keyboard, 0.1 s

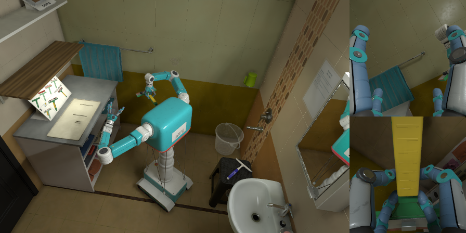R -146 1346 1718, 1 100 -1, -97 1 24, 38, tips 0 -25 121, 25 0 122, 0 26 122, -25 0 121. L -397 1213 1389, 24 -52 82, 90 -19 -39, 126, tips 0 73 123, 73 0 123, 0 -73 123, -73 0 123. Base. Camera 1541, 5 68 73, 100 -7 0

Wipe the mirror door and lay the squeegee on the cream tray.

R> d16 r4 s8 j1 x15 middle 1 0 0 L> d18 r5 s9 j1 B 25 -9 4.3
